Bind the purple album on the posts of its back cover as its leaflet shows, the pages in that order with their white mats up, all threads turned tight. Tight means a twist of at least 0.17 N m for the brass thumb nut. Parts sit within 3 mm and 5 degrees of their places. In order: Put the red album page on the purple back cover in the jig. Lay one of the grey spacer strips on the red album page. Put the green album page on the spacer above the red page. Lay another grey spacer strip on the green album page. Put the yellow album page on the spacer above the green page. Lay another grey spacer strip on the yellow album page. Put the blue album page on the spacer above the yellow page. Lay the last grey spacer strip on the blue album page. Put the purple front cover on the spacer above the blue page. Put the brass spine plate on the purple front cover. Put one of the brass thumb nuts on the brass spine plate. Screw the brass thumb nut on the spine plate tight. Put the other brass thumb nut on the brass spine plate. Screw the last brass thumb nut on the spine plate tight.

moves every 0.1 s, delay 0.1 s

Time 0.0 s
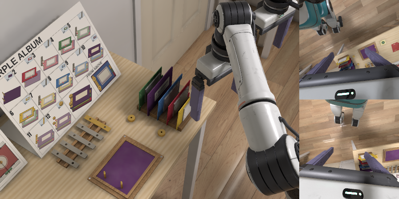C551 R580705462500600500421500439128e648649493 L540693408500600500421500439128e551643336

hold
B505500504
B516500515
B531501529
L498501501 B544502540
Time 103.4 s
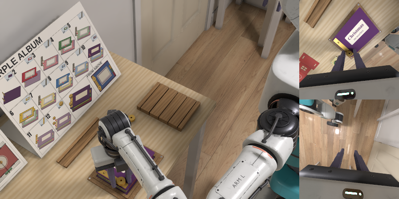C551 R612730549500600500417500556042e682687553 L479758390500600499595500531033e523695330

L500500500501511500481
L500500500501525500500
L500500500500538500500
L500500500500547500500
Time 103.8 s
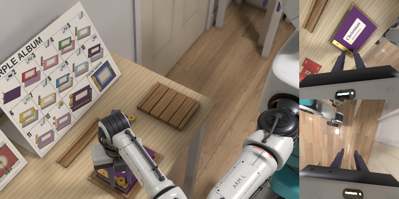C551 R612730549500600500417500556042e682686553 L479758390500600500600500506032e524695330

L499500500500551500500
L499500500500552500500
L499500500500552501500
L499500500500552501500
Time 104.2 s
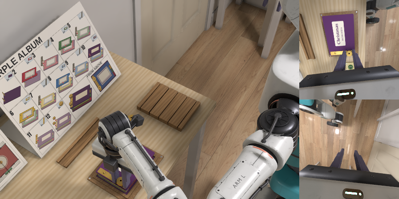C551 R612730549500600500417500556042e682687553 L480758390500600500575500434024e524695330

L499500501500552500500
L499500501500552500500
L499500501500552500500
L499500501500552500500
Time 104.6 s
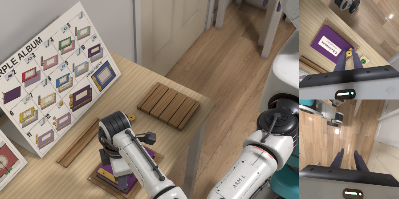C551 R612730549500600500417500556042e682687553 L480758390500600500506500400024e524695330

L499500501500552500500
L499500501501552500500
L499500501501553500500
L499500501500553501500
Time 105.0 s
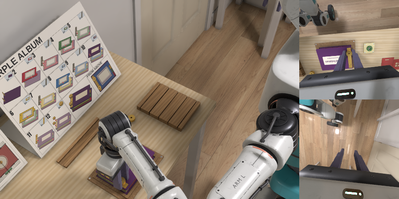C551 R612730549500600500417500556042e682687553 L480758390501600500433500426024e524695330

L499500501500552501500
L499500501501552500500
L499500501501552500500
L499500501500552500500
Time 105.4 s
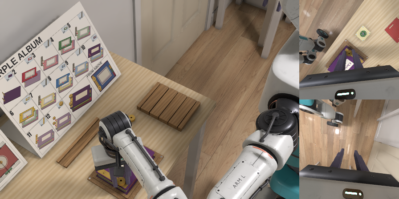C551 R612730549500600500417500556042e682687553 L480758390500600500401500486024e524695330

L499500501500552500500
L500500501500552500500
L500500501501552500500
L500500501501552500500
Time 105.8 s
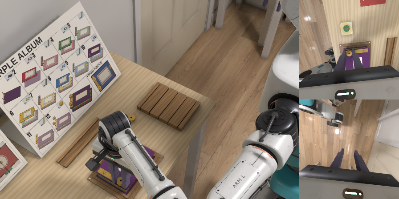C551 R612730549500600500417500556042e682687553 L479758390500600500427500568024e524695330

L500500501500552500500
L500500501500552500500
L500500501500552500500
L500500500500553500500
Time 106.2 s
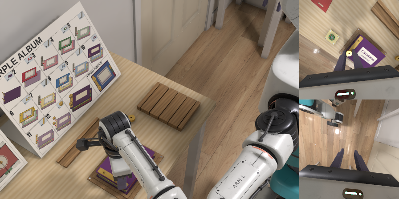C551 R612730549500600500417500556042e682686553 L479758390500600500487500599024e524695330

L500500500500553500500
L500500500500548500500
L500500500500530500500
hold
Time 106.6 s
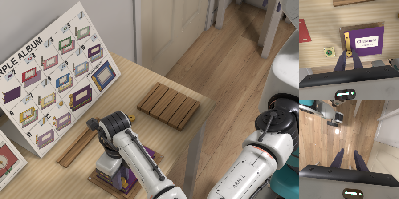C551 R612730549500600500417500556042e682686553 L479758390500600500565500576024e524695330

hold
L500500500500500500500
L500500500500500500510
L500500500500498500509
L500500500500495500500
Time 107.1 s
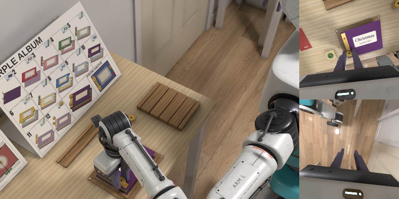C551 R612730549500600500417500556042e682687553 L479758390500600500567500574025e524695330

L500500500500488500500
L500500500500479500500
L500500500500465500500
L500500500500453500500
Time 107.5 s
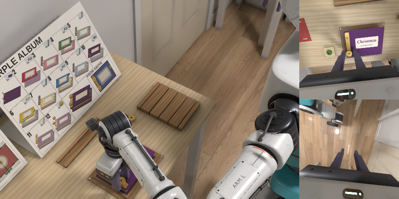C551 R612730549500600500417500556042e682687553 L479758390500600500539500592033e524695330

L500500500500449500500
L500500500500448500500
L500500500500448500500
L500500500500448500500
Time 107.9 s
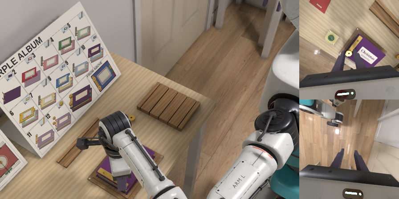C551 R612730549500600500417500556042e682687553 L479758390500600500462500592033e524695330

L500500500500448500500
L500500500500448500500
L500500500500448500500
L500500500500448500500
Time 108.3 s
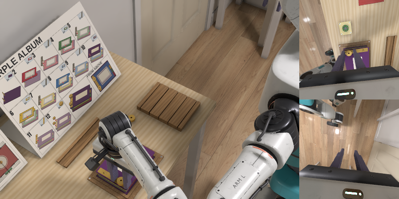C551 R612730549500600500417500556042e682687553 L479758390500600500407500538033e524695330

L500500500500448500500
L500500500500448500500
L500500500500448500500
L500500500500448499500
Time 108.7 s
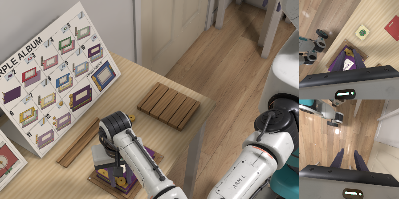C551 R612730549500600500417500556042e682687553 L479758390499600500408499460033e524695330

L500500500500448499500
L500500500500448500500
L500500500500448500500
L500500500500448500500
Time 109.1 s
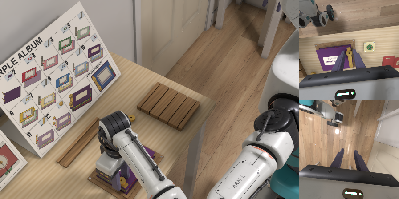C551 R612730549500600500417500556042e682687553 L479758390500600500455500411033e523695330

L500500500500448500500
L500500500500448500500
L500500500500448500500
L500500500500448500500
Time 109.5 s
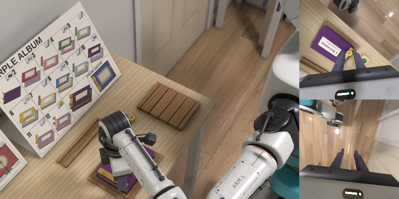C551 R612730549500600500417500556042e682686553 L479758390500600500541500409033e523695330

L500500500500448500500
L500500500500448500500
L500500500500448500500
L500500500500448500500
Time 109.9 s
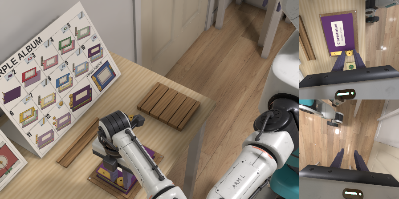C551 R612730549500600500417500556042e682687553 L479758390500600499590500457033e523695330

L500500500500448500500
L500500500500451501500
L500500500500470501500
L500500500500490500500
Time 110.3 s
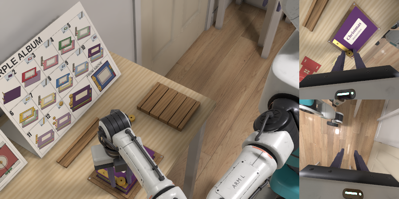C551 R612730549500600500417500556042e682687553 L479758390500600499595500530033e523695330

hold
hold
L500500500500512500481
L500500500500525500500
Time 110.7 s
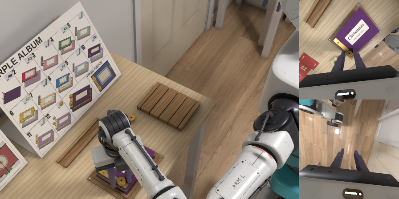C551 R612730549500600500417500556042e682687553 L479758390500600499596500529033e523695330

L500500500500538500500
L500500500501547500500
L499500500501551500500
L499500500500552500500
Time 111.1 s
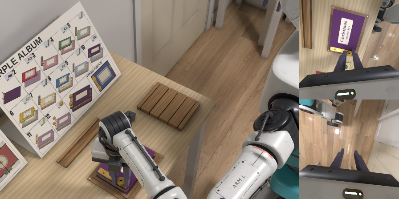C551 R612730549500600500417500556042e682687553 L480758390500600500595500469024e524695330

L499500500500552500500
L499500500500552500500
L499500500500552500500
L499500500500552501500
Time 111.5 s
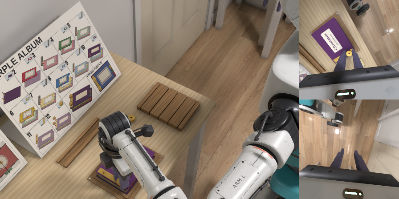C551 R612730549500600500417500556042e682687553 L480758390501600500535500406024e524695330

L499500501500552501500
L499500501500552500500
L499500501500552500500
L499500501500552500500
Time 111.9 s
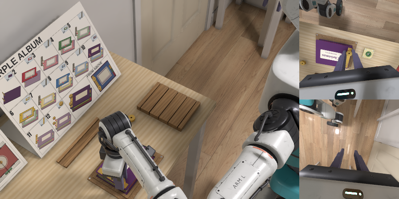C551 R612730549500600500417500556042e682686553 L480758390500600500458500409023e524695330

L499500501500552500500
L499500501500553500500
L499500501501553500500
L499500501501552500500
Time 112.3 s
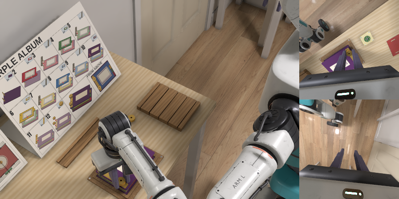C551 R612730549500600500417500556042e682687553 L480758390501600499409500458024e523695330

L499500501500552501500
L499500501500552501500
L499500501501552500500
L500500501501552500500
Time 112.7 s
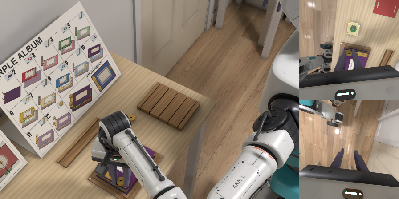C551 R612730549500600500417500556042e682687553 L479758390500600500410500544024e524695330

L500500501500552500500
L500500501500552500500
L500500501500552500500
L500500501500552500500
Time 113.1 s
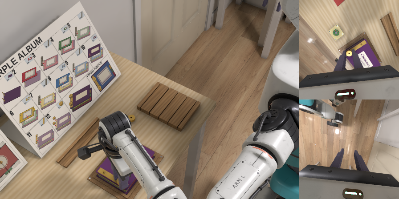C551 R612730549500600500417500556042e682686553 L479759390500600500468500595023e524695330

L500500501500552500500
L500500500500552500500
L500500500500552500500
L500500500500549500500
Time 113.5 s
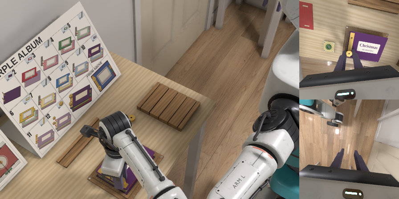C551 R612730549500600500417500556042e682687553 L479759390500600500545500589023e524695330

L500500500500531500500
hold
hold
hold
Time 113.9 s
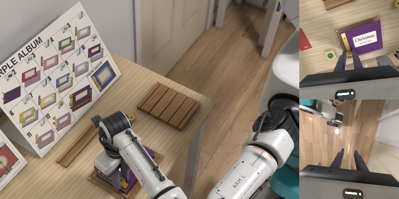C551 R612730549500600500417500556042e682687553 L479759390500600500568500574023e524695330

L500500500500498500510
L500500500500495500500
L500500500500487500500
L500500500500478500500
L500500500500466500500
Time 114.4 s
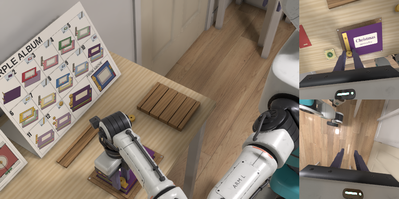C551 R612730549500600500417500556042e682686553 L479759390500600500556500583033e524695330

L500500500500454500500
L500500500500449500500
L500500500500448500500
L500500500500448500500
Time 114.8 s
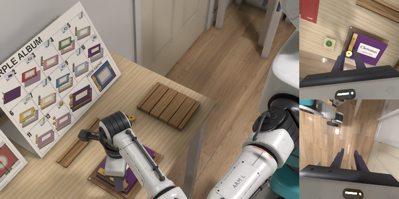C551 R612730549500600500417500556042e682687553 L479759390500600500500500600033e524695330

L500500500500448500500
L500500500500448500500
L500500500500448500500
L500500500500448500500
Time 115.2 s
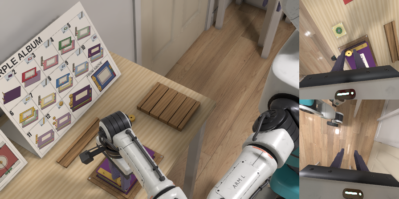C551 R612730549500600500417500556042e682687553 L479759390500600500422500563033e524695330

L500500500500448500500
L500500500500448500500
L500500500500448500500
L500500500500448500500
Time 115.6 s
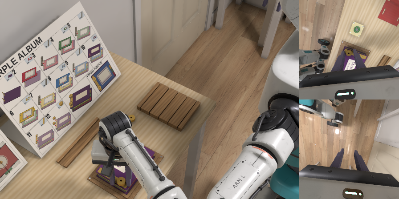C551 R612730549500600500417500556042e682687553 L479759390500600500401500489033e524695330

L500500500500448500500
L500500500500448500500
L500500500501448500500
L500500500501448500500
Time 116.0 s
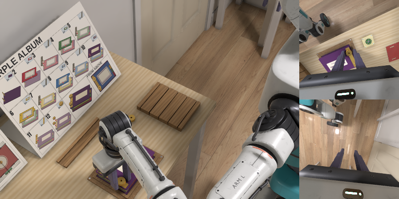C551 R612730549500600500417500556042e682687553 L479759390500600499431499428033e523696330

L500500500500448500500
L500500500500448500500
L500500500500448500500
L500500500500448500500
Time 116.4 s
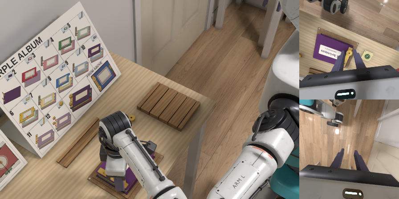C551 R612730549500600500417500556042e682687553 L479759390500600500503500400033e524695330

L500500500500448500500
L500500500501448500500
L500500500501448500500
L500500500500448500500
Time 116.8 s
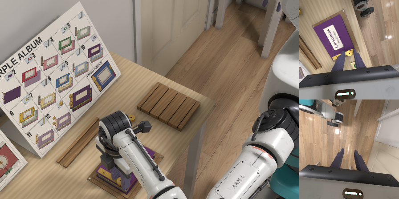C551 R612730549500600500417500556042e682687553 L479759390500600500573500432033e524695330

L500500500500448500500
L500500500500448500500
L500500500500451500500
L500500500500470500500
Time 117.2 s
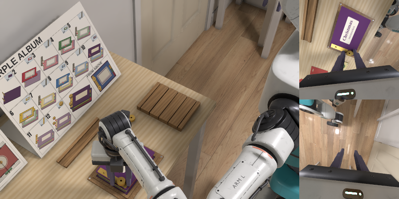C551 R612730549500600500417500556042e682687553 L479759390500600500599500514033e523696330

L500500500500490500500
hold
hold
L500500500500512500480
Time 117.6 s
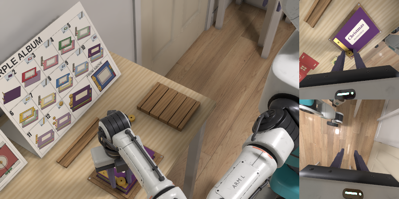C551 R612730549500600500417500556042e682687553 L479759390500600500595500532033e523696330

L500500500500525500500
L500500500500538500500
L500500500500547500500
L500500500500551500500
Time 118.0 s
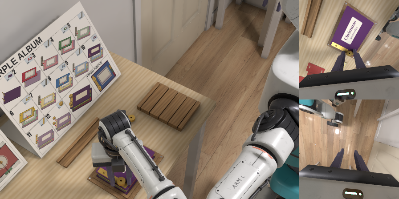C551 R612730549500600500417500556042e682687553 L479759390500600500599500488033e523696330

L500500500500552500500
L499500501501552500500
L499500501500552500500
L499500501500552500500
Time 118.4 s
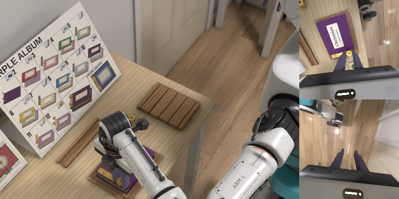C551 R612730549500600500417500556042e682687553 L480759390500600500569500427024e524695330

L499500501500552500500
L499500501500552500500
L499500501501552500500
L499500501501552500500
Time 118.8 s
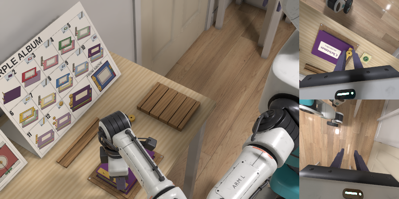C551 R612730549500600500417500556042e682687553 L480759390500600499487499401024e523696330

L499500501500552500500
L499500501500552501500
L499500501501552501500
L499500501501552500500
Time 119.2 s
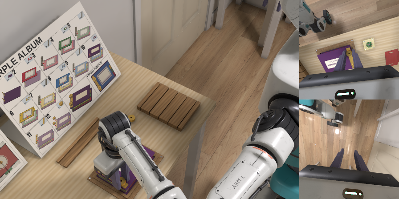C551 R612730549500600500417500556042e682687553 L480759390500600500420500440024e524695330

L499500501500552500500
L499500501500552500500
L499500501500553500500
L500500501500553500500
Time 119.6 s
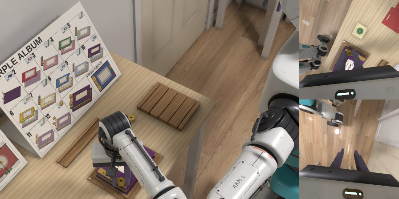C551 R612730549500600500417500556042e682687553 L479759390500600499401500515024e523696330

L500500501501552500500
L500500501501552500500
L500500501500552500500
L500500501500552500500
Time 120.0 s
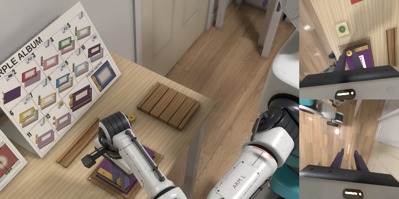C551 R612730549500600500417500556042e682687553 L479759390500600500442500581024e524695330

L500500501500552500500
L500500501500552500500
L500500501500552500500
L500500501500552500500
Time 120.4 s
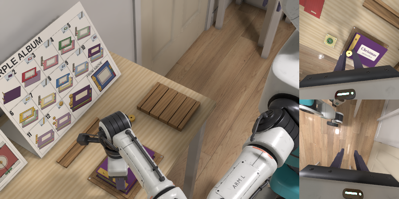C551 R612730549500600500417500556042e682686553 L479759390500600500517500599024e524695330

L500500501500549500500
L500500501500530500500
L500500501500510500500
L500500501500502500500
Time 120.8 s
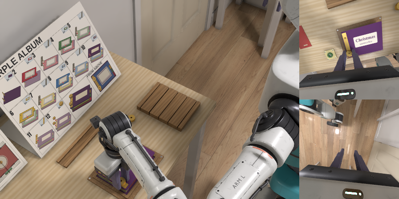C551 R612730549500600500417500556042e682686553 L479759390500600500567500574024e524696330

hold
hold
L500500501501497500510
L500500501501494500509
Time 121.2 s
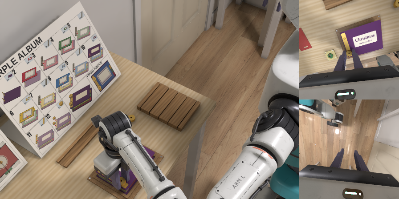C551 R612730549500600500417500556042e682687553 L479759390500600500567500574024e524695330

L500500500500487500500
L500500500500479500500
L500500500500465500500
L500500500500453500500
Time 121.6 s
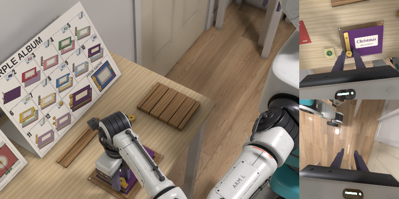C551 R612730549500600500417500556042e682687553 L479759390500600500553500585033e524695330

L500500500500449500500
L500500500500448500500
L500500500500448500500
L500500500500448500500
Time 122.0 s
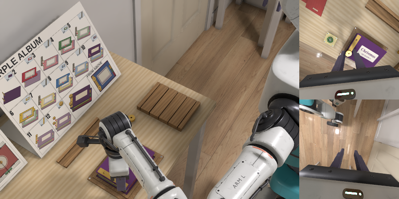C551 R612730549500600500417500556042e682687553 L479759390500600500471500596033e524695330

L500500500500448500500
L500500500500448500500
L500500500500448500500
L500500499500448499500
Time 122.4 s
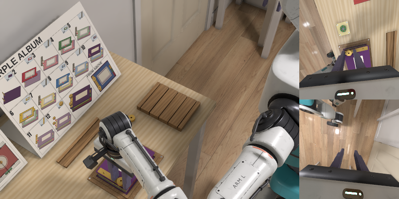C551 R612730549500600500417500556042e682687553 L479759390500600500411500546033e524695330

L500500499500448499500
L500500500500448500500
L500500501500448500500
L500500500500448500500
